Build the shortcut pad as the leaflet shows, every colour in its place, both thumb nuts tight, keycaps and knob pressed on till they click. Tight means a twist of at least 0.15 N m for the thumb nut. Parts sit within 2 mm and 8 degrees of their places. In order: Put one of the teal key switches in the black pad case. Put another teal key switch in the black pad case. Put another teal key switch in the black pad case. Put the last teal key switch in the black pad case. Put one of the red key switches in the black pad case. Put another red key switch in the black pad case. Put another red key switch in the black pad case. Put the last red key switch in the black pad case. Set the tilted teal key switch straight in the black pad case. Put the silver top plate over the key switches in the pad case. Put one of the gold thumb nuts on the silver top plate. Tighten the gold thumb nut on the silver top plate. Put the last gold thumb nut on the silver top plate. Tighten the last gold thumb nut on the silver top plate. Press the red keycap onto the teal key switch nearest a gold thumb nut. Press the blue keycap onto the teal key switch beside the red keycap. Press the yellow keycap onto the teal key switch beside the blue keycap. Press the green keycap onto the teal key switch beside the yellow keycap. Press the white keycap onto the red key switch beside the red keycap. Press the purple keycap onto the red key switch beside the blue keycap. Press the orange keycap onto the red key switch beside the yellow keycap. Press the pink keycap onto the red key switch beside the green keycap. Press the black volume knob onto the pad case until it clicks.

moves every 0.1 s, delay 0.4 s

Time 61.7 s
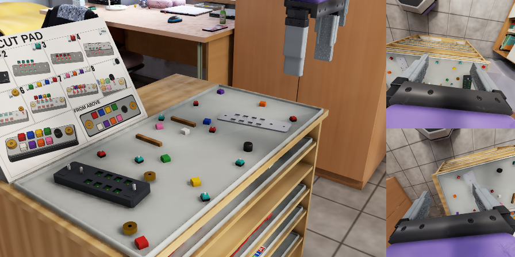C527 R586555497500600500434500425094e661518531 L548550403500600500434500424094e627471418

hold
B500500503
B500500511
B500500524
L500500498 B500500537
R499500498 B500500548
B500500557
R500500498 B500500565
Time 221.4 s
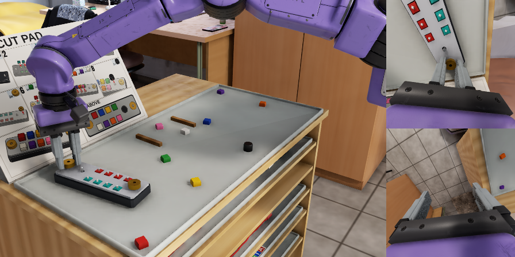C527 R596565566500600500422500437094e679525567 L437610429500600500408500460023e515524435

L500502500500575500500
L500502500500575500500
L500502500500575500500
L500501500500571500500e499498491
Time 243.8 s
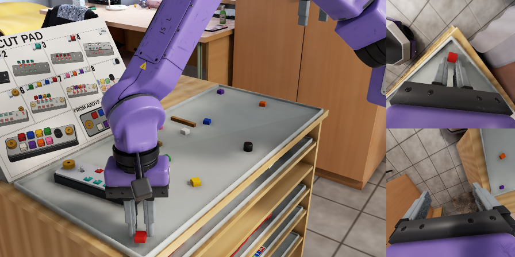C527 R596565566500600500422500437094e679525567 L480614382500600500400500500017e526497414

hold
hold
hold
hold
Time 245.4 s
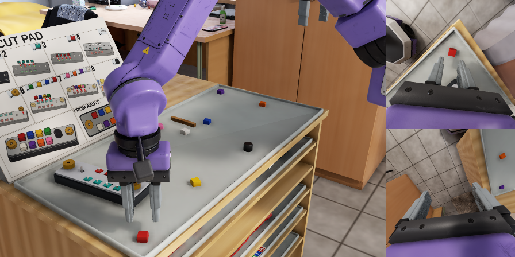C527 R596565566500600500422500437094e679525567 L480610385500600500400500500032e528494418

L500522490
L499523493
L499516497
hold
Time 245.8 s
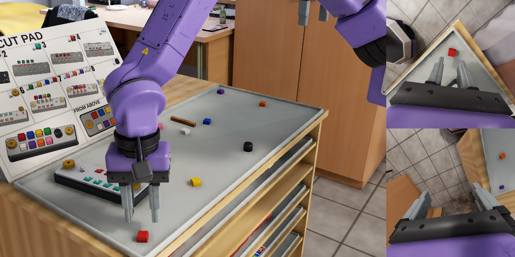C527 R596565566500600500422500437094e679525567 L480611385500600500400500501032e528494418

hold
L501500500
L501500500500500500468
hold
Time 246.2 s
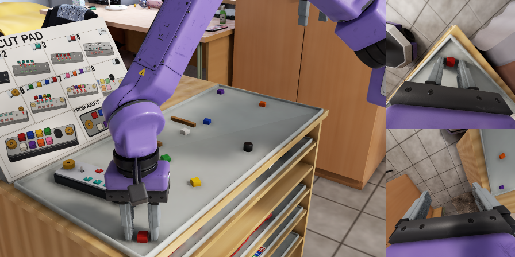C527 R596565566500600500422500437094e679525567 L480617382500600500400500506032e525498414

L500500500
hold
hold
hold
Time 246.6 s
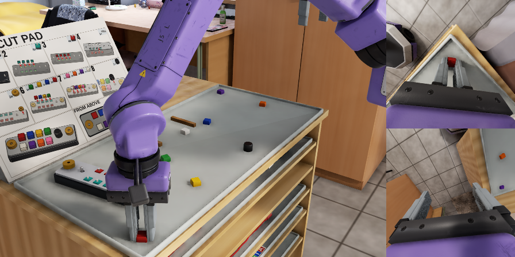C527 R596565566500600500422500437094e679525567 L480617383500600500400500506017e525499414

L500491500
L500481500500499500500
L499468502500494500500
L498461505500486500500
L492461513500476500500e511487528
L487467522500467500500
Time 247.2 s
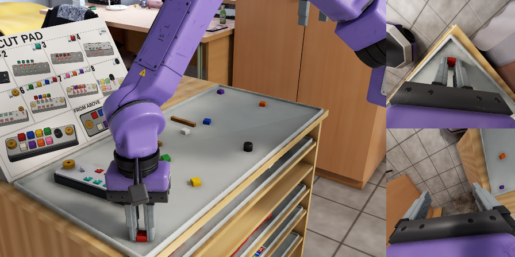C527 R596565566500600500422500437094e679525567 L480616383500600500400500506017e525499414

L482477531500462499500
L478486537500459499500
L476493539500459500500
L476498540500458500500
